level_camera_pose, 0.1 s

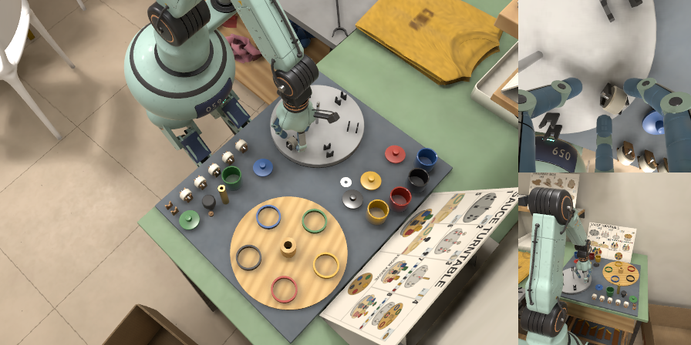R 20 1104 653, 0 100 1, -70 0 -71, 47, tips 0 -34 147, 26 16 150, -26 15 150. Base. Camera 1171, -6 89 45, 100 7 0
R505776413500600501430500429047t500500500i500500500m500500500 B500500500

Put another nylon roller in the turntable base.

R503772412500600501433500426044t500505500i499499498m501500497
